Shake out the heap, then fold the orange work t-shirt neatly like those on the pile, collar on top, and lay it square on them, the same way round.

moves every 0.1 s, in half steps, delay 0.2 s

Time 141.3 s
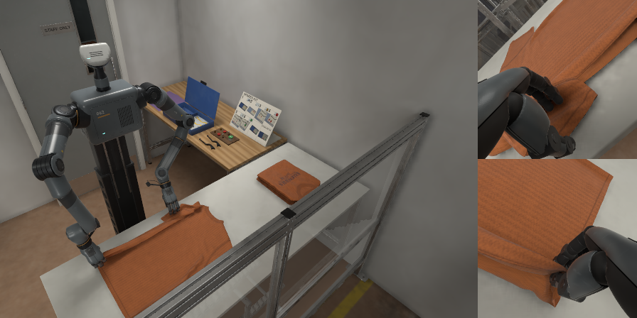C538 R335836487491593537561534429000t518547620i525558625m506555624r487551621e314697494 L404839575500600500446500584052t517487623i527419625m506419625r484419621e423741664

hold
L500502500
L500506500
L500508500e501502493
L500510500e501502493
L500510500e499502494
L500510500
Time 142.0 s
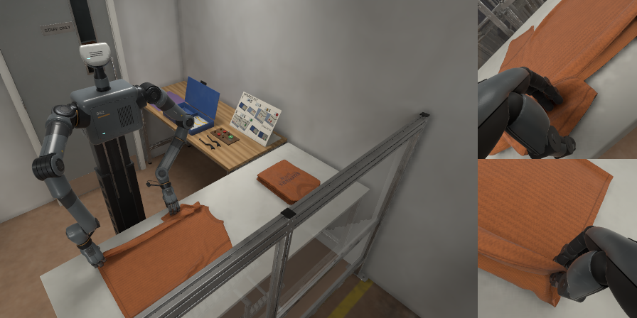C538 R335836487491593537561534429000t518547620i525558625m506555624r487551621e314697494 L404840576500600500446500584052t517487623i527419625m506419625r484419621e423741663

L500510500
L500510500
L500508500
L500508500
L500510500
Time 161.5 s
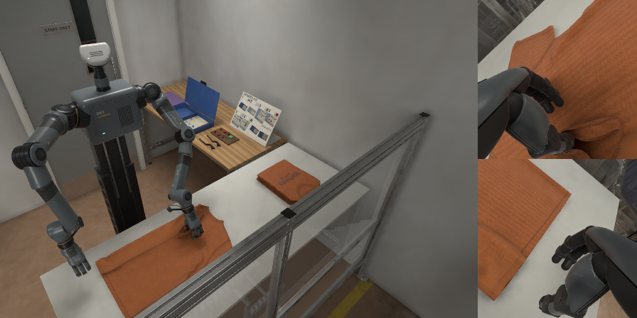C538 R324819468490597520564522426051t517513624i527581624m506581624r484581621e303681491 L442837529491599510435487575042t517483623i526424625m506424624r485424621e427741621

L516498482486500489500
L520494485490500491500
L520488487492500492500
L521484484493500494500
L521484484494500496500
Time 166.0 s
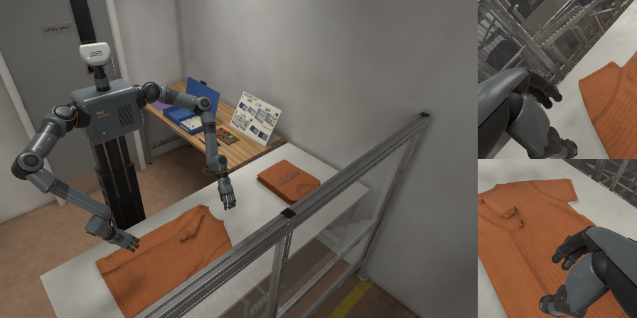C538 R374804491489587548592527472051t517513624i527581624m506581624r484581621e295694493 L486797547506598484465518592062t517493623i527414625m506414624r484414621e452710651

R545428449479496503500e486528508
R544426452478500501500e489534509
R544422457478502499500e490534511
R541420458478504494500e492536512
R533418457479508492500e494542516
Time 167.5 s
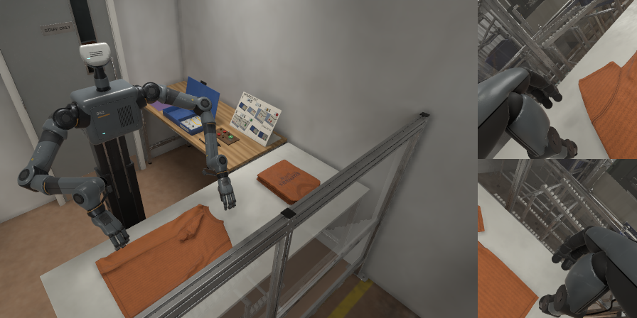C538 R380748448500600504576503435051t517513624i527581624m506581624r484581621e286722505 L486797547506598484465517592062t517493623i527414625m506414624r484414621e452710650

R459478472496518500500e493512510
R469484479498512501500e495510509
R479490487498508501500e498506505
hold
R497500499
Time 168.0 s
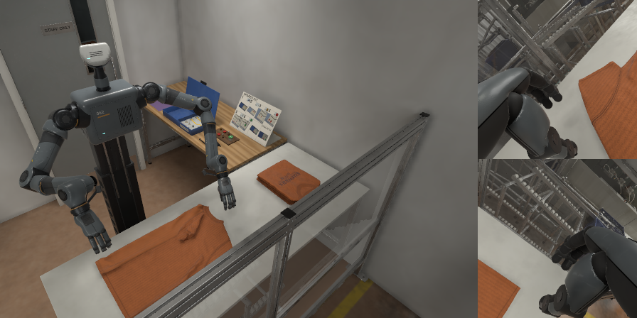C538 R370742441500600500565500424051t517513624i527581624m506581624r484581621e284725507 L486797547506598484465518592062t517493623i527414625m506414624r484414621e452710650

hold
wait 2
R503500497t500506500i500495500m500495500r500495500 L497472477503494501500t500493500i499506500m500505500r500505500
R508500492 L494446452503486503500i499511500m500511500r501511500e522452462
R509500490i500495500r500495500 L494434441504482505500
R509502490t500504500i500498500m500500501 L495436443506482504500t500496500i500505500m500505500r500505500
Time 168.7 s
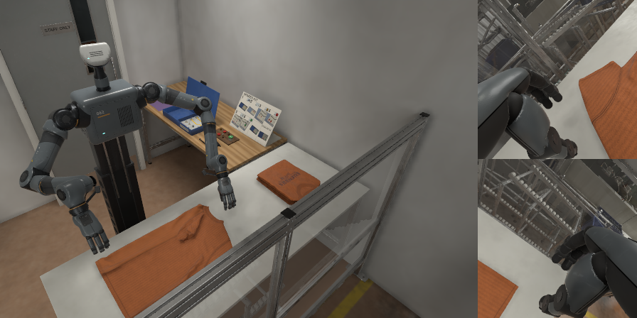C538 R370742440500600500565500424050t517514624i527580624m506580624r484580621e284725507 L486796545506599484463517591060t517492623i527415625m506415624r484415621e453708649

R508500492t501513498i500494499m500497500 L493436444506484504500t500496500i500502500m500502500r500502500
R506498493t500502500i500498500m500499500 L492436447506484504500m500501500
R508498492t500497500i500500501 L492436447505482502500t500501500m500500501
R508498492i500502501 L493434444505482502500t500493500i500505500m500503500
R508500492 L495434443506484504500t500498500i500501500m500501500
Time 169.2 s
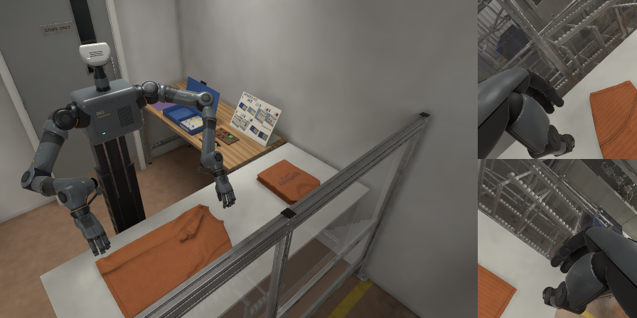C538 R373742438500600500565500424033t517524623i526573624m506575624r485575621e288724505 L484777529505599490447511584042t517483623i526425625m506425624r485425621e457694635

R507502490 L494436441506484504500t500493499i500503499m500502499
R507500490 L492436442505484502500t500501500i500498500m500499500e496472441
R507498490 L493436444505482502500e491470445
R508498492 L494434446503482503500
R508500492 L494434446503482503500i500499500
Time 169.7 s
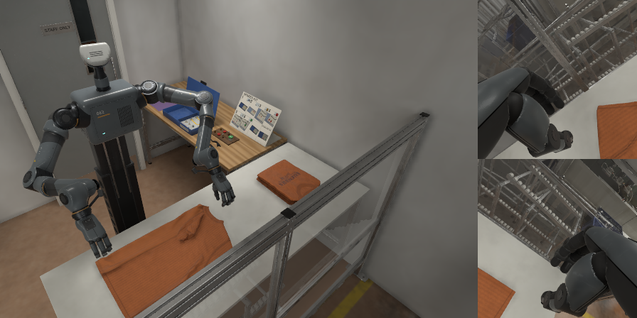C538 R375743436500600500565500424039t517519623i526574625m506575624r485575621e290723505 L482761515503600495435506576035t517479623i526428624m506426624r485425621e457688623

R508500492 L496436445505484502500
R508500492 L496440447505484502500
R505500496 L496464467503490503500
R502500499 L497488488
hold
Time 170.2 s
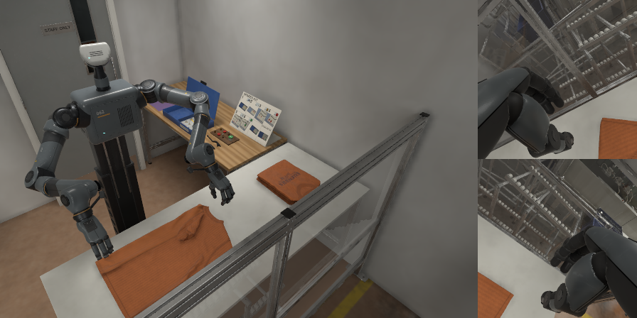C538 R377742433500600500565500424039t517519623i526574625m506575624r485575621e292722504 L481744501500600499424501565039t517481623i526426624m506425625r485425621e452683607

L502498505499500498500
hold
hold
B501500500
L499500498 B509500500
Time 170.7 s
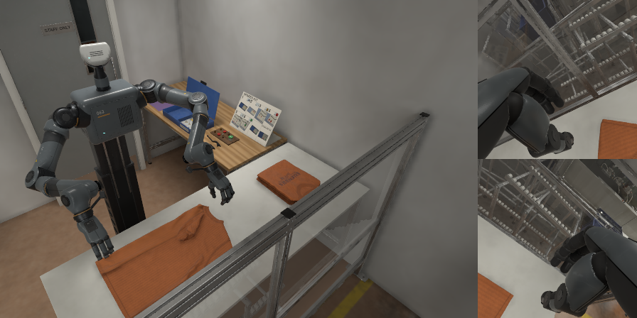C538 R377742433500600500565500424039t517519623i526574625m506575624r485575621e293722504 L481742500500600500423500563039t517481623i526426624m506425625r485425621e452682606

B521500500
B531500500
B533500498
B524500498
B510500497
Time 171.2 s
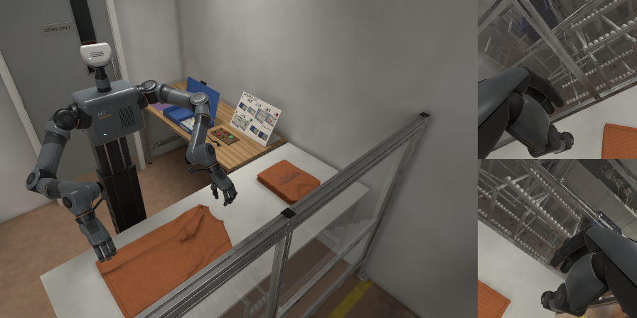C538 R383742427500600500566500425039t517519623i526574625m506575624r485575621e301722495 L487742494500600500422501563039t517481623i526426624m506425625r485425621e459682598

hold
R476484524497500497500
hold
hold
hold
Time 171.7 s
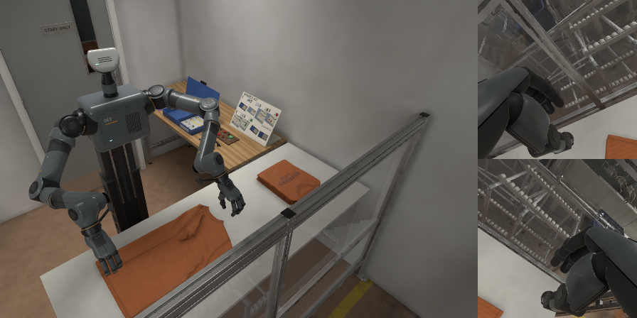C538 R387743420500600500565501424039t517519623i526574625m506575624r485575621e298723494 L491743486500600501423499564039t517481623i526426624m506425625r485425621e462681598

hold
hold
hold
hold
L494494507 B500500500
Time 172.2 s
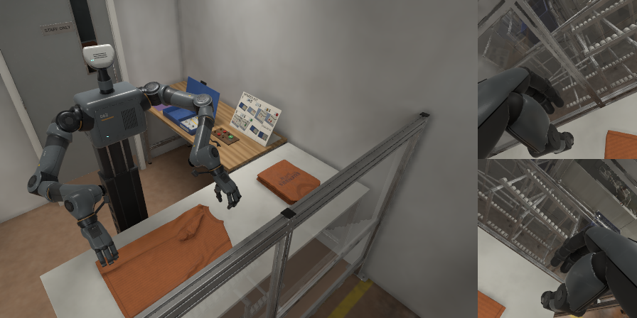C538 R386742423500600500565500424039t517519623i526574625m506575624r485575621e302722493 L489742489500600500423500563039t517481623i526426624m506425625r485425621e461682595

R488492516 L489492516
R489504514e500514500 L490502513e500512500
R497520503e502524499 L497518503e500524500
R506534493e500532500 L504534494e501532502
R509542490e500536500 L509544492e501536502
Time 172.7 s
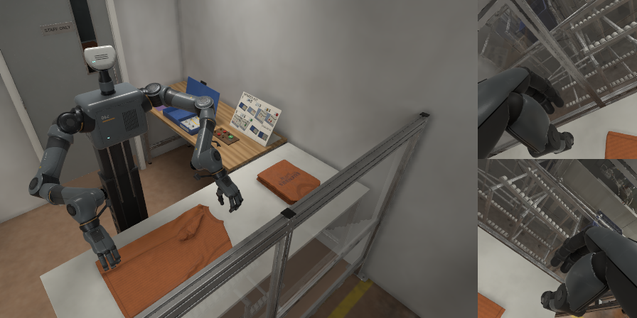C538 R385744424500600499565499424039t517519623i526574625m506575624r485575621e301725494 L489744490500600500423501563039t517481623i526426624m506425625r485425621e461685595

R505546496e500542500 L505548496e500542500
R497548503e498546501 L497546503e500546500
R494548507e499548503 L494546507e500548500
R495546504e499546503 L495546504e500546500
R500544500e500542500 L499544498e500544500
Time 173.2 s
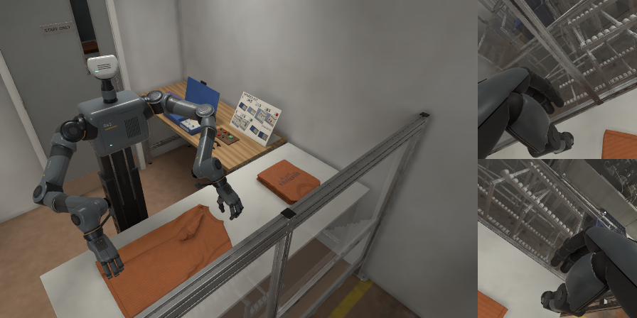C538 R386756423500600500565500424039t517519623i526574625m506575624r485575621e301736494 L490756489500600500423500563039t517481623i526426624m506425625r485425621e461696595

R503544497e500542500 L503544497e500542500
R501544497e500542500 L504544498e500542500
R500538500e500540500 L500540500e500540500
R499538503e500540500 L497538503e500540500
R499538503e500540500 L499538503e500540500
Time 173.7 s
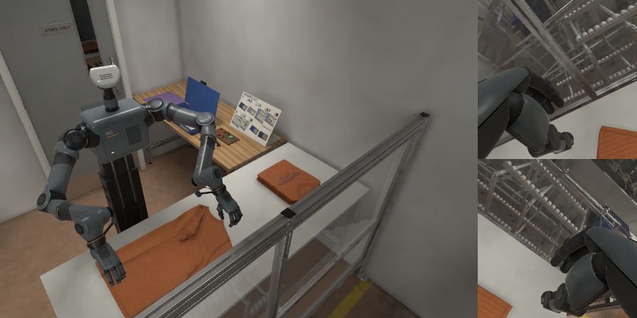C538 R386768423500600500565500424039t517519623i526574625m506575624r485575621e301748494 L490768489500600500423500563039t517481623i526426624m506425625r485425621e461708595

R500540500e500540500 L500538500e500540500
R502538499e500540500 L499540498e500540500
R500542500e500542500 L500542500e500542500
R498542501e500542500 L501542502e500542500
R498540501e500540500 L501538502e500540500
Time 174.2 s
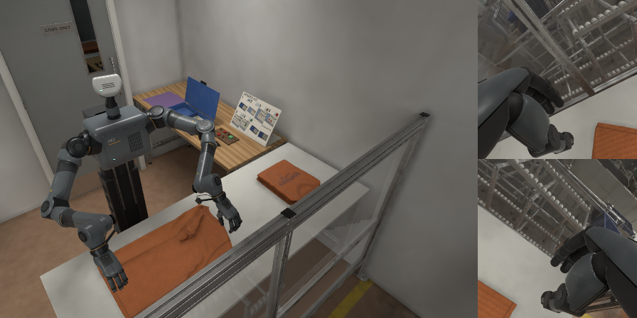C538 R386779423500600500565500424039t517519623i526574625m506575624r485575621e301759494 L490779489500600500423500563039t517481623i526426624m506425625r485425621e461719595

R500536500e500538500 L500538500e500538500
R500536500e500538500 L500538500e500538500
R500538500e500538500 L500538500e500540500
R500538500e500538500 L500538500e500538500
R501538502e500538500 L498536501e500538500
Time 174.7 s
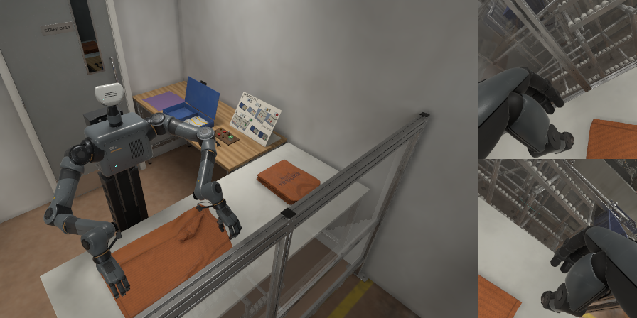C538 R386789423500600500565500424039t517519623i526574625m506575624r485575621e301769494 L490790489500600500423500563039t517481623i526426624m506425625r485425621e461729595

R501536502e500538500 L498536501e500538500
R500538500e500538500 L500538500e500538500
R500536500e499538498 L500538500e500538500
R500540500e500542500 L500540500e500540500
R500542500e500542500 L500542500e500542500
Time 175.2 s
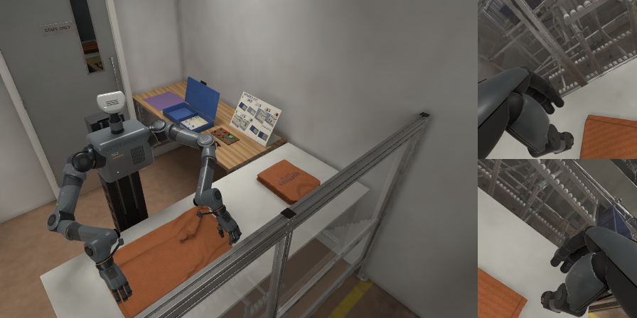C538 R386800423500600500565500424039t517519623i526574625m506575624r485575621e301779494 L490800489500600500423500563039t517481623i526426624m506425625r485425621e461740595

R498542501e500542500 L500542500e500542500
R498542501e500542500 L500542500e500542500
R500540500e500542500 L500540500e500540500
R500540500e500542500 L500540500e501542502
R500538500e500540500 L500536500e501540502
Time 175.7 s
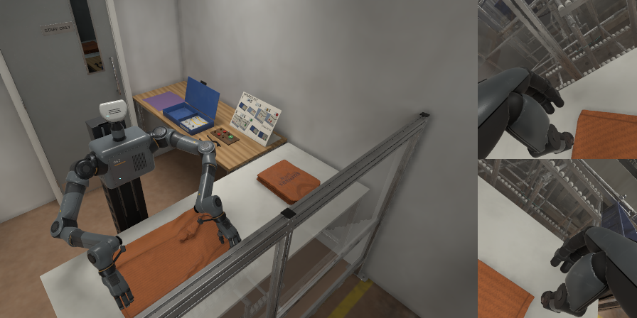C538 R386811423500600500565500424039t517519623i526574625m506575624r485575621e301791494 L490811489500600500423500563039t517481623i526426624m506425625r485425621e460751595

R500532500e499538498 L501532502e501536502
R501524502e501530497 L501522502e501528502
R500514500e501518497 L498514501e501518502
R500506500e500508500 L498506501
hold
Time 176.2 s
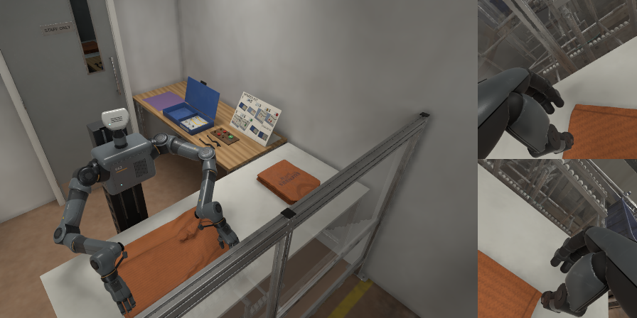C538 R386820423500600500565500424039t517519623i526574625m506575624r485575621e302799493 L490819489500600500423500563039t517481623i526426624m506425625r485425621e461759595

hold
L500502500
hold
L500502500
R500516500 L505516491
R501536497 L512536482500502500500
R502548495 L515548474
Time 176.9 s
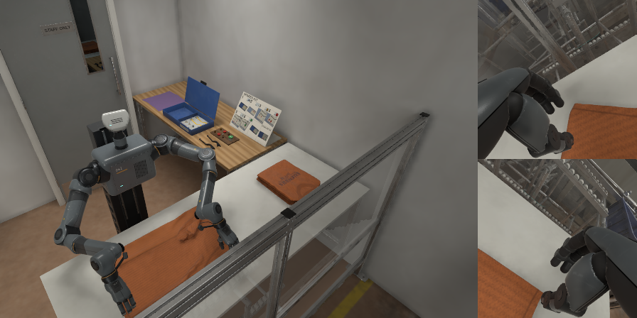C538 R386820423500600500565500424039t517519623i526574625m506575624r485575621e302800493 L490820489500600500423500563039t517481623i526426624m506425625r485425621e461760595

R502550495 L516550471500502500500
R501548497 L515550474
R501548497 L514548477497502499500
R501548497 L516546476497502499500
R503546497 L516548476500502500500
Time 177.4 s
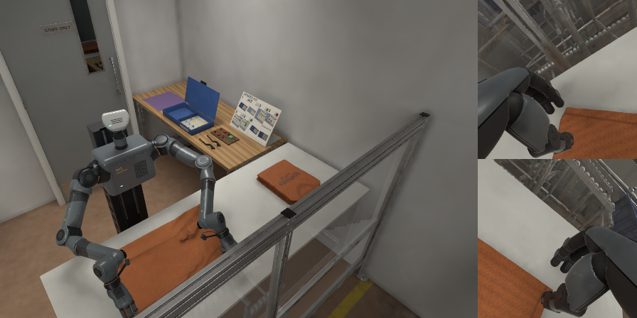C538 R386831422500600500565500424039t517519623i526574625m506575624r485575621e302803496 L493831483500600501424499565039t517481623i526426624m506425625r485425621e455767587

R501532497 L509532481500502500500
L503512492
hold
hold
hold
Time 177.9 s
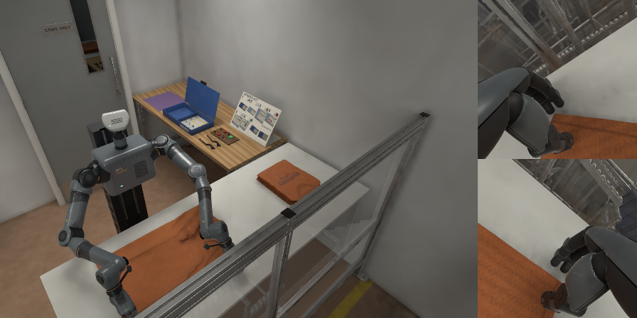C538 R387841421500600500565500424039t517519623i526574625m506575624r485575621e303806497 L496841478499600500425500566039t517481623i526426624m506425625r485425621e448774578

hold
hold
R500500500
hold
hold
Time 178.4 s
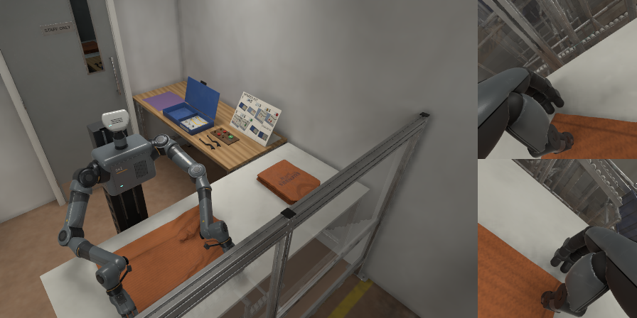C538 R387841421500600500565500424039t517519623i526574625m506575624r485575621e303806497 L496841478500600500425500566039t517481623i526426624m506425625r485425621e448774578

hold
R500502500 L500502500
R500506500 L500506500
R500510500 L498510501
R500510500 L498510501
R500510500 L500510500
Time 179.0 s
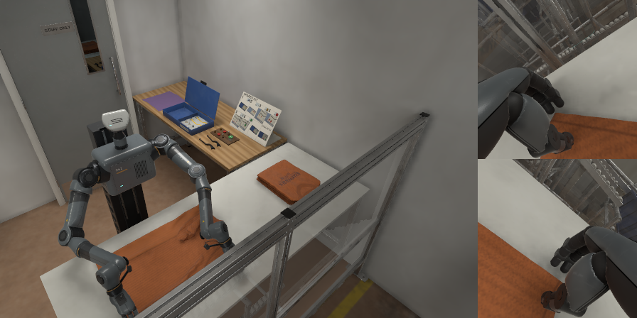C538 R387841421500600500565500424039t517519623i526574625m506575624r485575621e303806497 L496841478500600500425500566039t517481623i526426624m506425625r485425621e448774578

R501512502 L500510500
R501512502 L500510500
R500510500 L498510501
R500500500 L500500500
R500500500
